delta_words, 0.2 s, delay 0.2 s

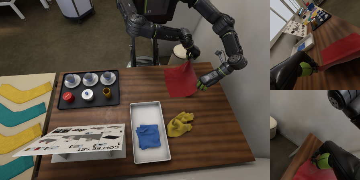R 394 686 595, 0 100 -7, 100 0 6, 0, tips 15 41 125, 19 50 125, 6 45 63, -10 43 56, -22 42 51. L 413 676 369, 2 100 -6, 96 0 29, 0, tips 12 -44 125, 22 -51 126, 5 -53 128, -13 -47 122, -27 -49 110. Base. Camera 802, 1 90 44, 100 -1 0

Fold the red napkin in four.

R left 8 down 5 tipaway 1 tipright 1t502520492i502482492m500500501r500500500l501499501 L left 8 down 6 near 1 tipaway 1 cw 1 tipright 1 open 1t506477490i497515494m500510495r500500500l500500500 B500500500
